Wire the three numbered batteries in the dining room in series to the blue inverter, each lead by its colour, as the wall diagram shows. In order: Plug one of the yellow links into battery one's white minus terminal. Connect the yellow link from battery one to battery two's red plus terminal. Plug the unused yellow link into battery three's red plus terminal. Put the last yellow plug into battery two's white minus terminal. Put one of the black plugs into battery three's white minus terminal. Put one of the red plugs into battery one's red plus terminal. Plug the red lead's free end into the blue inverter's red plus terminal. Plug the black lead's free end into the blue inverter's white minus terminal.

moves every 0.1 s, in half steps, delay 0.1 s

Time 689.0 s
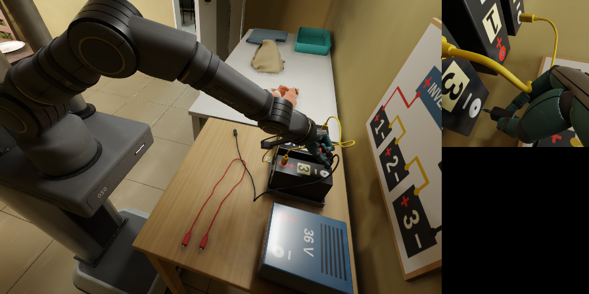C545 R569599339555570454564500576002t514529604i513550605m506538552e461525331

R501514498
R499514497
R498512499
hold
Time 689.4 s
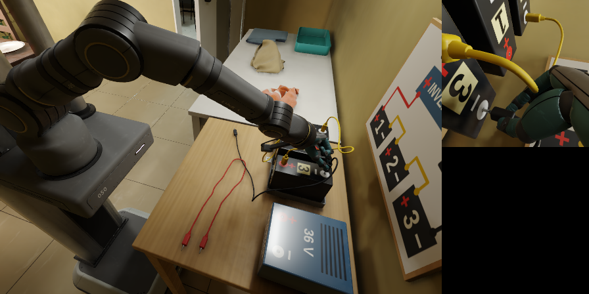C545 R570601339554570454564500576002t514529604i513550605m506538552e462526331

hold
Rt500513496i502486495
Rt501515495i503484494
Rt501518493i503481492
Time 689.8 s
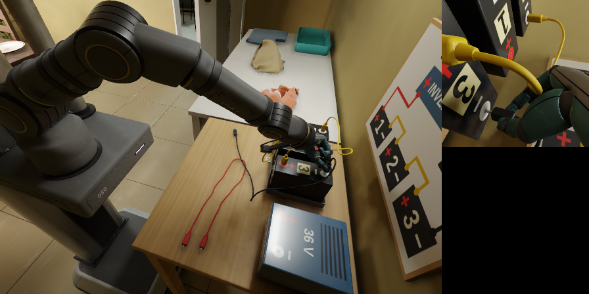C545 R570602339554570454564500576002t513529604i513550605m506538552e462527331

R500504496502500501500t503526487i506473486m500499501
R501510494505500503500t504531484i504468482
R498518490507500504500t505532482i498469480
R498522490506500501500i504467480
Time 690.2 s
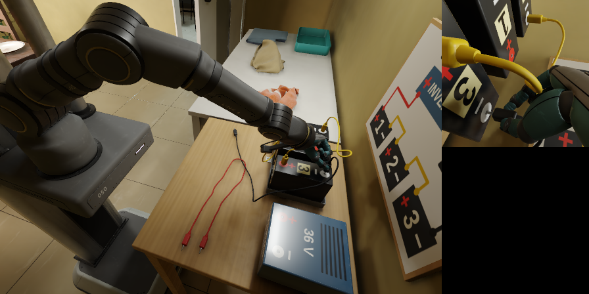C545 R570603339554571455564499577000t510531604i515549605m506538553e462527330

R497528489505500498500
R499528488504500497500
R498528487504500497500
R496528491
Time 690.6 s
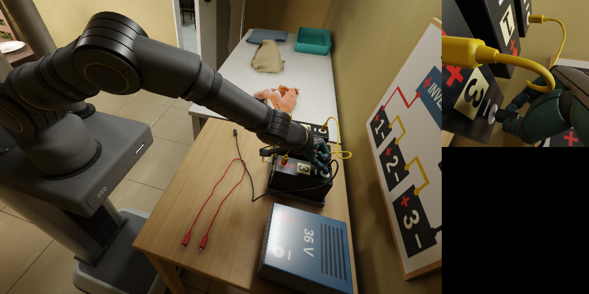C545 R569605339555572458564496577000t508532603i514550605m506537553e462530325

R498518495501500503500
R500506496497500505500
R502500496496500507500
R504496497494500508500
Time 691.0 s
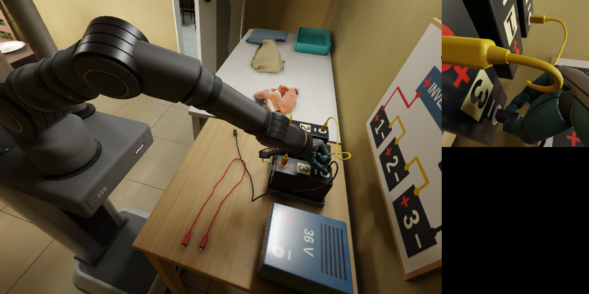C545 R569606339555572458564496577000t508532603i513550605m506537553e463530326

R504494497492500507500
hold
hold
R502496496
